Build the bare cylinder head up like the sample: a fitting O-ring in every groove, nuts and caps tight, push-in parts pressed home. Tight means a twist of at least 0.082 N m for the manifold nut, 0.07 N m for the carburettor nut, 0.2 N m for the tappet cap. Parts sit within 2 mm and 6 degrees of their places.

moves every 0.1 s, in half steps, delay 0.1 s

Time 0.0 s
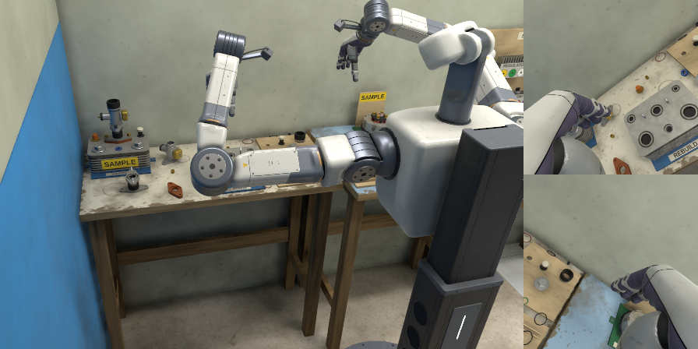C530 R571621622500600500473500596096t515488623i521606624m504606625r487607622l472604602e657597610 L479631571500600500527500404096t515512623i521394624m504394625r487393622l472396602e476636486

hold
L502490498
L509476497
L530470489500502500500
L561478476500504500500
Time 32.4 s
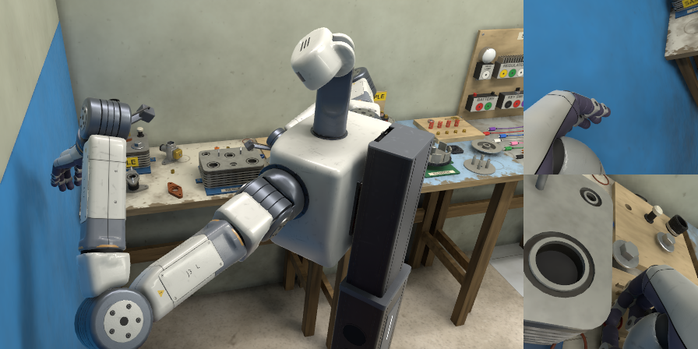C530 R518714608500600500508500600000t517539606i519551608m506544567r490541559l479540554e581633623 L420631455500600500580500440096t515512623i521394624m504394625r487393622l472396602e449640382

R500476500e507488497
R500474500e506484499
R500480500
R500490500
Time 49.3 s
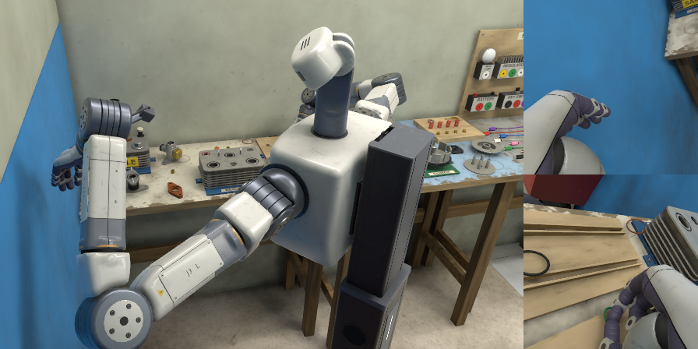C530 R539711645499600500443499418000t518543605i519555607m506544566r490542558l478541553e604633616 L420630455500600500580500440096t515512623i521394624m504394625r487393622l472396602e449640382

R500478502m500500499
R500486502
R500496500
hold
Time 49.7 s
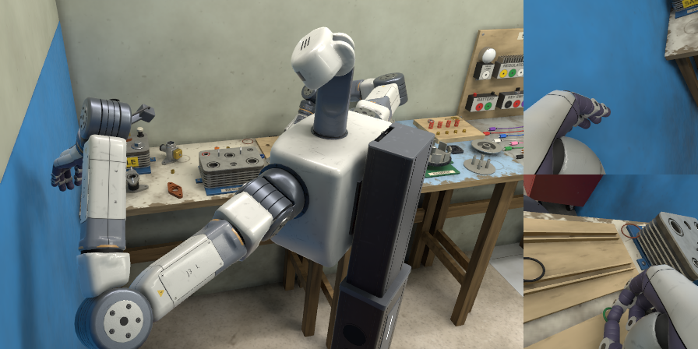C530 R539707645499600500443499418000t518543605i519555607m506544565r490542558l478541553e605633615 L420630455500600500580500440096t515512623i521394624m504394625r487393622l472396602e449640382

Rm500500501
hold
R496492497t500501500
R490478496500498500500
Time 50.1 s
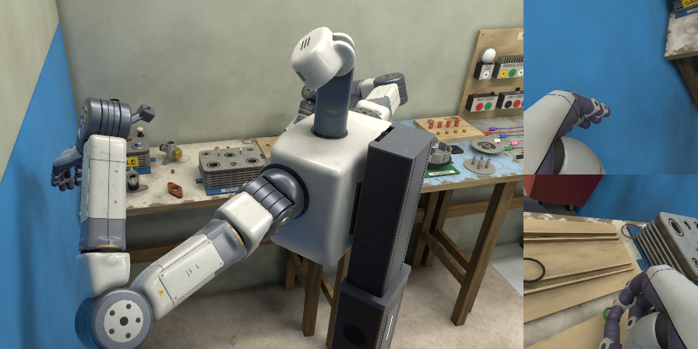C530 R539707645499600500443499418000t518543605i519555607m506544566r490542558l478541553e605633615 L420630455500600500580500440096t515512623i521394624m504394625r487393622l472396602e449640382

R471468489500496500500
R452462482500492500500
R427462473500490500500
R410464466500490500500t500502499
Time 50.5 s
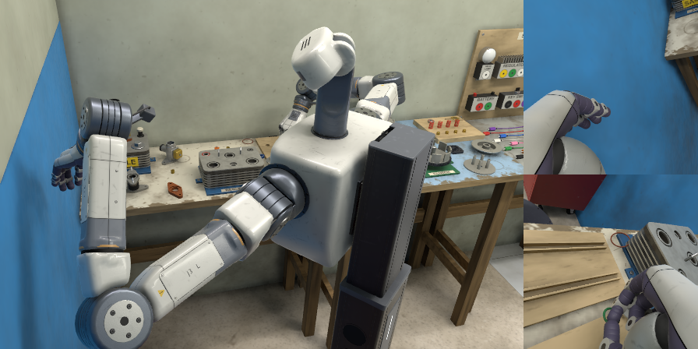C530 R533701642499600500446499416000t518543605i519555607m506544566r490542558l478541553e604632616 L420630455500600500580500440096t515512623i521394624m504394625r487393622l472396602e449640382

R397466460500490500500
R396466458500490500500e429482522
R397468460500490500500e423480521
R401472463500490500500m500500499e422482517
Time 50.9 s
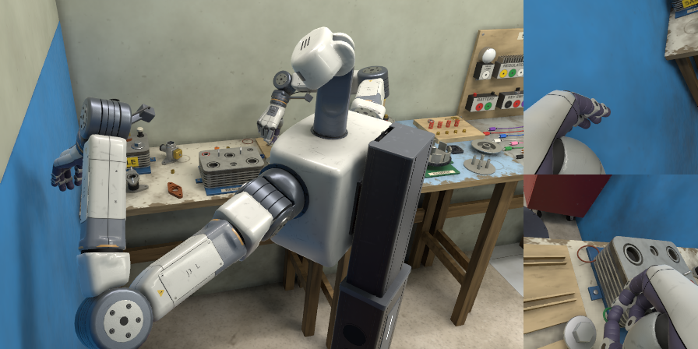C530 R512694634500600500453500412000t518543605i519554607m506544566r490542558l478541553e592629620 L420630455500600500580500440096t515512623i521394624m504394625r487393622l472396602e449640382

R416490467500490500500l500500499e429488512
R434506472500492500500e440492508
R460518485e459498505
R483524493500498500500i500497499r500501499e479506503
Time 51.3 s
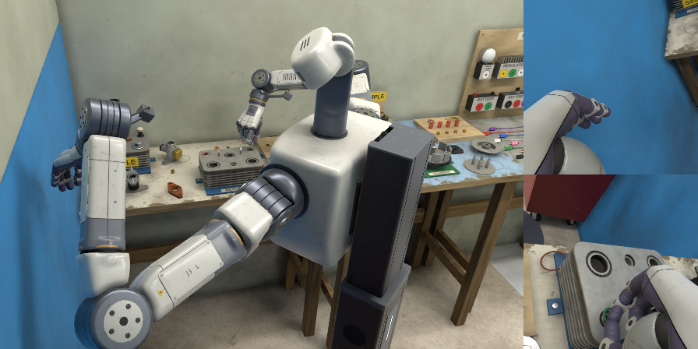C530 R496692628500600500458500409000t518543605i519554607m506544565r490542558l478541552e577627623 L420631454500600500580500440096t515512623i521394624m504394625r487393622l472396602e449640382

R496522499t500503499m500501499
R502516500
R502508500
R500504500m500500501
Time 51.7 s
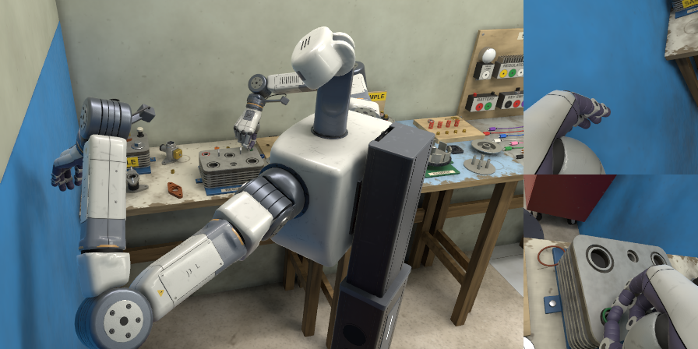C530 R495696627500600500459500409000t518543606i519554607m506545564r490543557l478541552e574628623 L420630455500600500580500440096t515512623i521394624m504394625r487393622l472396602e449640382

Ri501496498
Rt501504498
Rm500500499
Rt500503499i500497499m500500499
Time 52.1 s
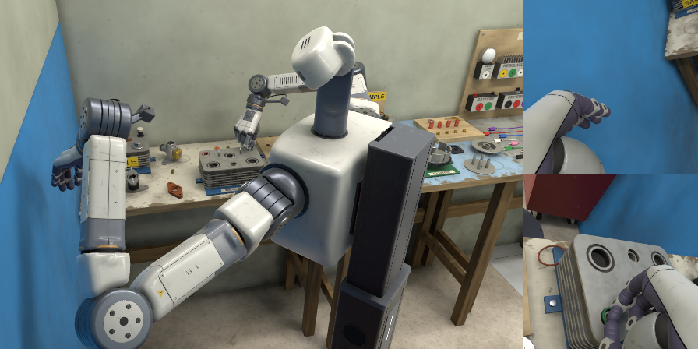C530 R495696627500600500459500409000t518543606i519554608m506545565r490543557l478541552e574628623 L420631454500600500580500440096t515512623i521394624m504394625r487393622l472396602e449640382

Rt500499500i500499500m500500501
Rt500490502i499507501m500499505r500498504l501498502
Rm500499504r500499504l501498503
Rt500493500m500500502l500499505
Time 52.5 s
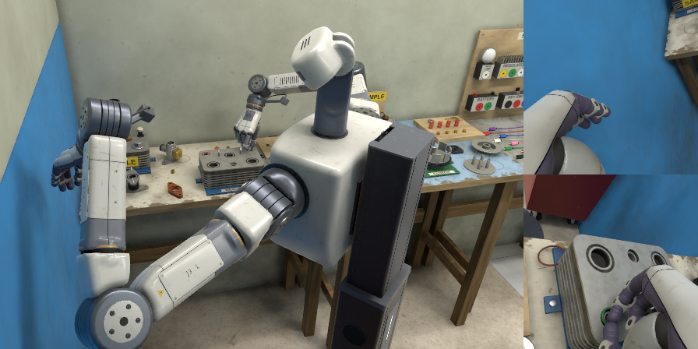C530 R495696627500600500459500409000t518538607i519557608m506544567r490541559l479540553e574628623 L420631454500600500580500440096t515512623i521394624m504394625r487393622l472396602e449640382

Rt500496499m500498504r500500502l500500504
Ri500502500r500500502l500500503
Rt500499500m500499504
R500496500r500500502l500500502
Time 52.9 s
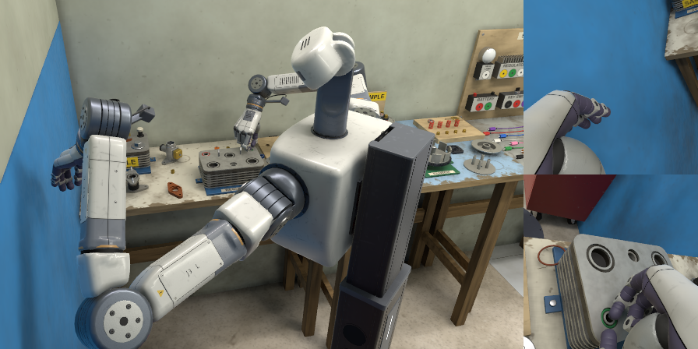C530 R495696627500600500459500409003t518533606i518561608m506542571r490541562l478539558e574628623 L420631455500600500580500440096t515512623i521394624m504394625r487393622l472396602e449640382

R500484500i499501500m500502503r500500502
R500472500i499500500
R500464500i500499500r500499502
R500464500l501500500
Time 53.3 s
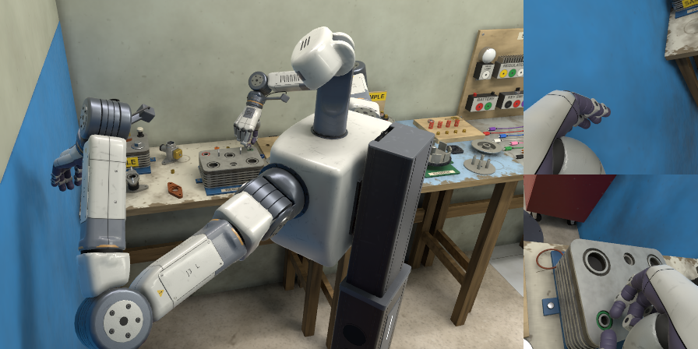C530 R495693627500600500458500409005t518533606i518562608m506544574r490541565l478539559e575627623 L420631455500600500580500440096t515512623i521394624m504394625r487393622l472396602e449640382

R500478500
hold
hold
R500486498502498502500t500499500i500501500
R506474491501498506500
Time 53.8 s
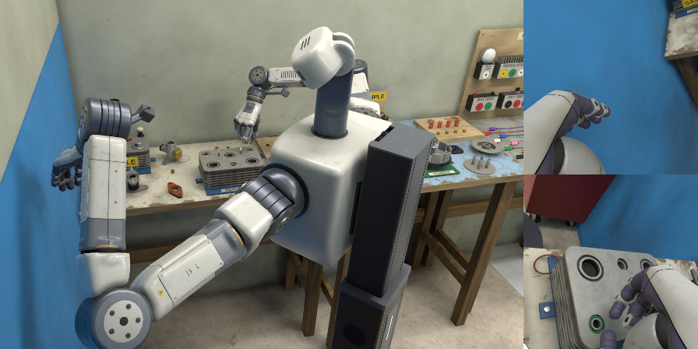C530 R495689627500600500458500409004t518533606i518561608m506544574r490540566l479539559e576626623 L420631455500600500580500440096t515512623i521394624m504394625r487393622l472396602e449640382

R515472470502496511500
R525482448504494515500
R536492423506492521500
R542504410506492525500
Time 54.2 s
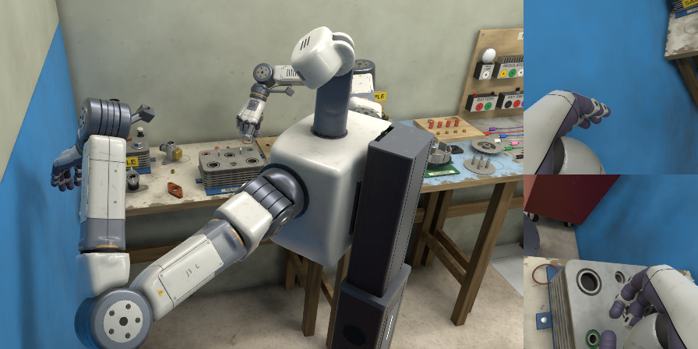C530 R497684622494600502461499408006t518532606i518562608m506544575r490540566l479539559e583626622 L420631455500600500580500440096t515512623i521394624m504394625r487393622l472396602e449640382

R545518402507490528500
R545532402507490528500
R539552415507490528500
R532570430508490526500
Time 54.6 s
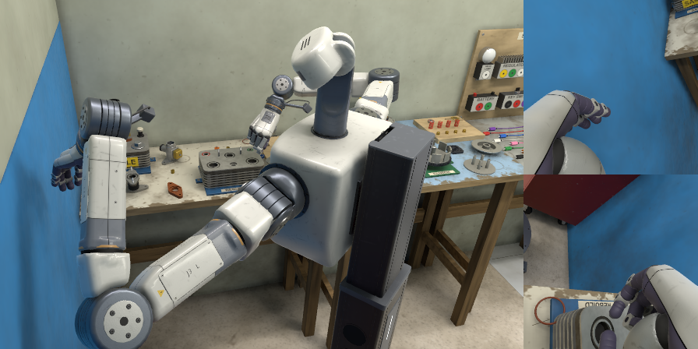C530 R505687603475597507467498405006t518532606i518562608m506544575r490540566l479539559e602630617 L420630454500600500580500440096t515512623i521394624m504394625r487393622l472396602e449640382

R524576453506490523500
R515572474507492519500
R508560489506494515500
R503544494504496511500
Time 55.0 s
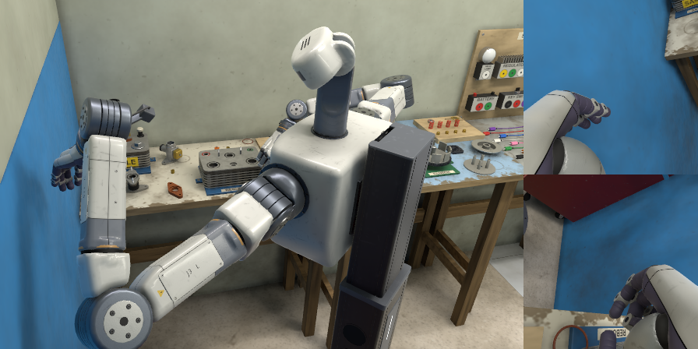C530 R510701593459591510474498404006t518532606i518562608m506544575r490540566l479539559e610633612 L420630454500600500580500440096t515512623i521394624m504394625r487393622l472396602e449640382

R500522500
R500508500
hold
hold
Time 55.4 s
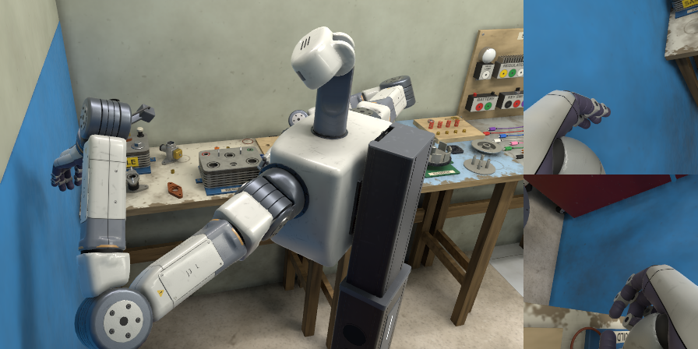C530 R510707593454588511476499403006t518532606i518562608m506544575r490540566l479539559e610634612 L420631455500600500580500440096t515512623i521394624m504394625r487393622l472396602e449640382

hold
R494510501
R489522502500500502500
R485528504
R487526504
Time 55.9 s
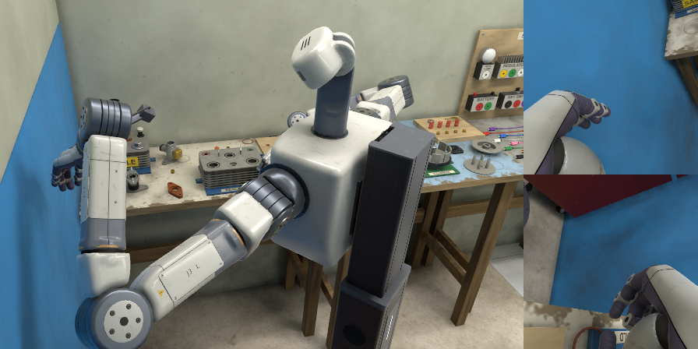C530 R509709593454588510476499403006t518532606i518562608m506544575r490540566l479539559e609634613 L420630454500600500580500440096t515512623i521394624m504394625r487393622l472396602e449640382

R489522502
R494514501e485496507 Le500500498
R496508501
R498502502502500500500
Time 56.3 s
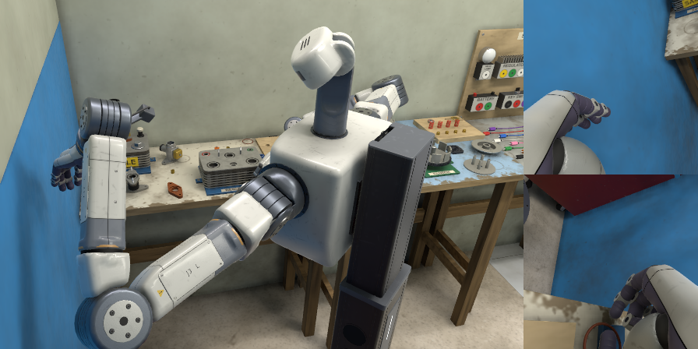C530 R507714593454588510476498403006t518532606i518562608m506544575r490540566l479539559e605635615 L420631455500600500580500440096t515512623i521394624m504394625r487393622l472396602e449640382

hold
hold
R500500500
Rt500505500i500495500
hold
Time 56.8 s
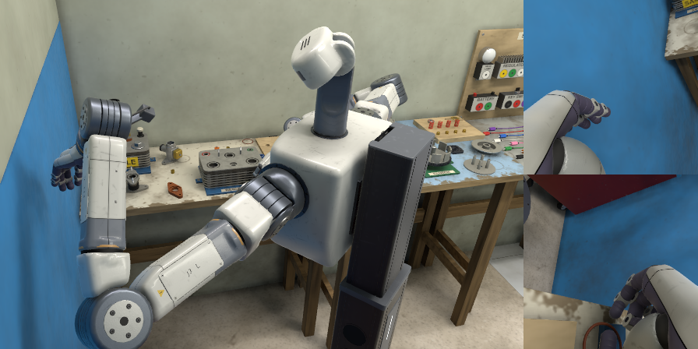C530 R507714593454588511476499403006t518532606i518562608m506544575r490540566l479539559e604634616 L420631455500600500580500440096t515512623i521394624m504394625r487393622l472396602e449640382

Ri500495500
Ri501495500
Ri501495500
Rt500496501i501495500
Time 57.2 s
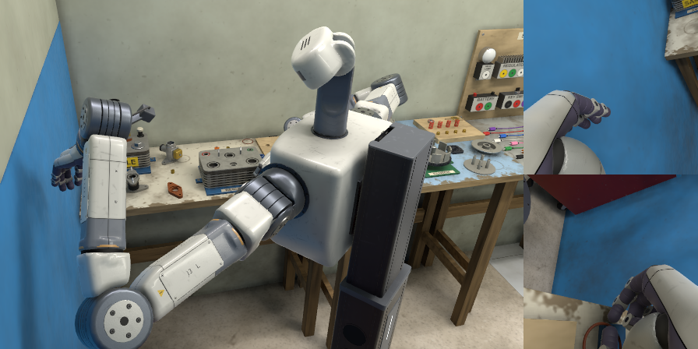C530 R507714593454588511476499403000t517537606i519556608m506544575r490540566l479539559e604634615 L420630455500600500580500440096t515512623i521394624m504394625r487393622l472396602e449640382

Rt500499500i500498499m500500499
Rt500502499i500497498m500500497r500500498l500500498
Rr500500497
Rt500504499i500497498m500500497l500500497
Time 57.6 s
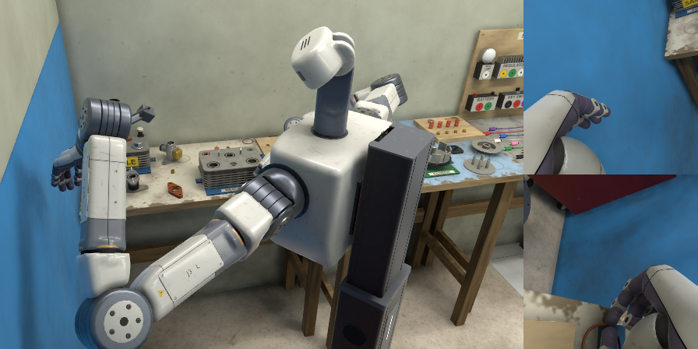C530 R507714593454588511476499403000t518536606i519553607m506544573r490540565l479539559e604634615 L420631454500600500580500440096t515512623i521394624m504394625r487393622l472396602e449640382

Rm500500497r500500497
Rm500500497r500500497l501500498
Rt501502499i501496499m500500497l501501498
Rt501503499m500500497r500500497l501501498
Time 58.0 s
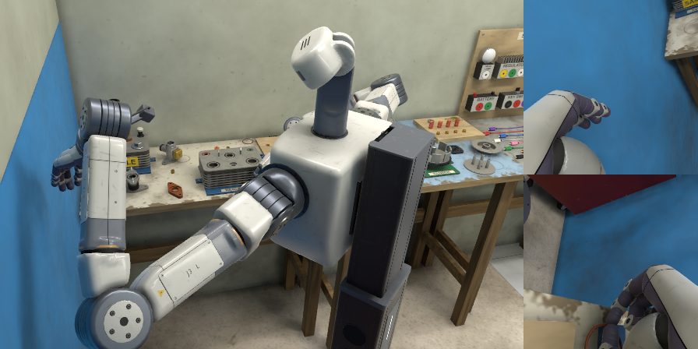C530 R507714593454588511476499403000t517538605i519552607m507544569r490540562l479539556e604634616 L420631454500600500580500440096t515512623i521394624m504394625r487393622l472396602e449640382

R505500497m500500497l500500498
R510498492t500502499m500500497r500501497l500500498
R510494490
R508490489t500505498i500496497m500501498r499501499l500501499
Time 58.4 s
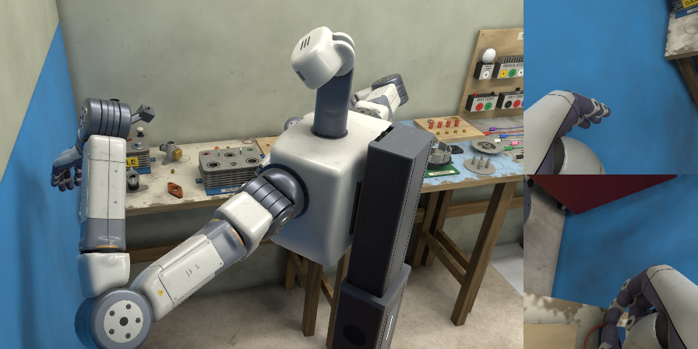C530 R508714592454588511475499403000t518538606i520551608m507544566r491540559l479540553e605634615 L420631455500600500580500440096t515512623i521394624m504394625r487393622l472396602e449640382

R505484493i500496498m500501498r499501499l500501499
R503480496
R500476500
R498476500r500501499l500501499
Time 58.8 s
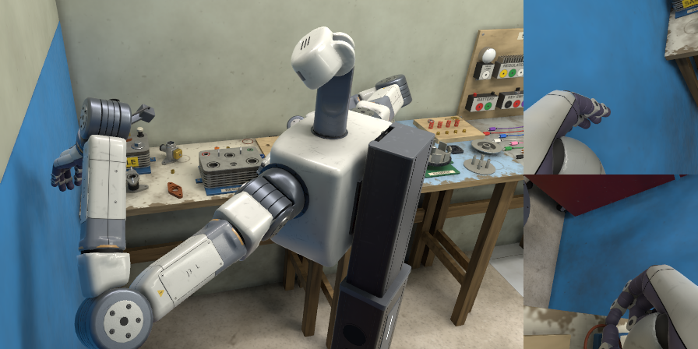C530 R509710591454588511476499403000t517538606i519551608m507545563r490542557l478541552e608634614 L420631454500600500580500440096t515512623i521394624m504394625r487393622l472396602e449640382

R500482500
hold
hold
hold
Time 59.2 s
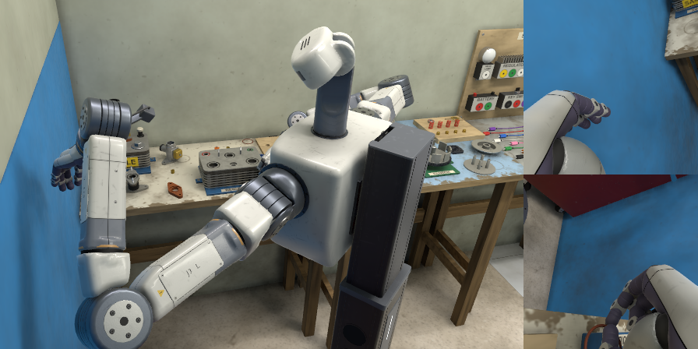C530 R509707591454588511476499403000t517538606i519551608m507545563r490542556l478542551e609634613 L420631454500600500580500440096t515512623i521394624m504394625r487393622l472396602e449640382

R505500505t500502499i500498499
R508500510t500499500i500499500
R508500510t500498500i500502500
Rt500495500i499505500
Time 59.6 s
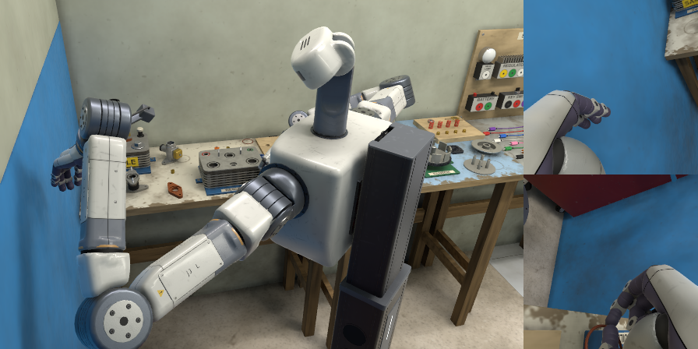C530 R510707592454588511476499403000t517538606i519551608m507545563r490542556l478542551e610634613 L420631455500600500580500440096t515512623i521394624m504394625r487393622l472396602e449640382

Rt500492500i499511500m500500502r500499502l500499501
Rt500496500i499509500m500501504r500497503l501498505
Rm500500506r500499506l500499503
Rm500500506r500499504l501499505
